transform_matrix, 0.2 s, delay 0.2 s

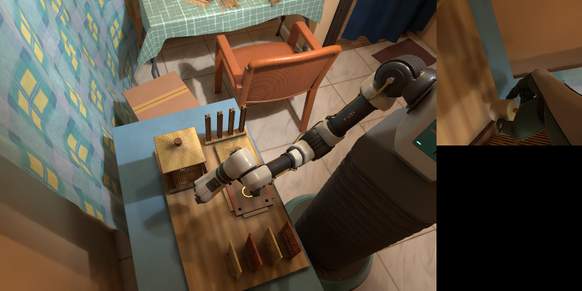R 548 -370 147, 7 -42 -91, 99 16 0, 21, tips 15 21 124, 15 69 126, 6 45 63, -10 43 56, -21 40 53. Base. Camera 744 -29 1100, -32 -42 -85, -80 59 1
matrix: -0.142 0.987 0.069 0.548 0.896 0.158 -0.415 -0.370 -0.421 0.002 -0.907 0.147; gripper: 0.021; thumb: 0.015 0.021 0.124; index: 0.015 0.069 0.126; middle: 0.006 0.045 0.063; ring: -0.010 0.043 0.056; little: -0.021 0.040 0.053
base: 0.000 0.000 0.000

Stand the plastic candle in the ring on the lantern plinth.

matrix: -0.141 0.987 0.072 0.546 0.895 0.158 -0.418 -0.366 -0.424 0.006 -0.906 0.150; gripper: 0.005; thumb: 0.016 0.034 0.122; index: 0.017 0.055 0.122; ring: -0.010 0.042 0.056
base: -0.041 0.074 -0.094
